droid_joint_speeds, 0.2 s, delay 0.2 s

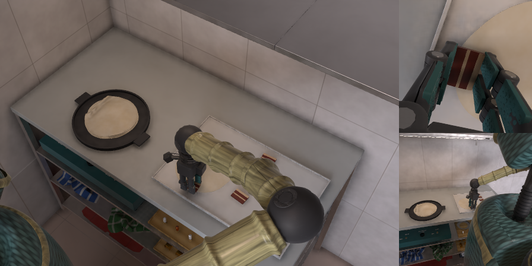R joints 118 35 52 116 -77 -62 -25, 647 -106 37, 0 0 -100, 100 10 0, 31. Torso joints 553. Camera -16 -600 1340, 51 35 -78, 55 -83 -1

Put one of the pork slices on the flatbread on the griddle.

[0.03, -0.07, 0.07, -0.04, 0.08, -0.05, 0.01, 0.73, 0.001]
